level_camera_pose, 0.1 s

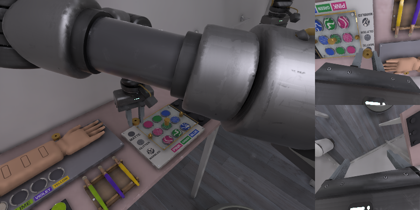R 472 292 784, 0 100 0, -89 0 -45, 110. L -62 423 439, 0 100 0, -91 0 -42, 27. Base. Camera 521, 1 63 78, 100 -2 0
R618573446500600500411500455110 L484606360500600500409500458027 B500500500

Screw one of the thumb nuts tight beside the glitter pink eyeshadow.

L494611360500600500405500469019
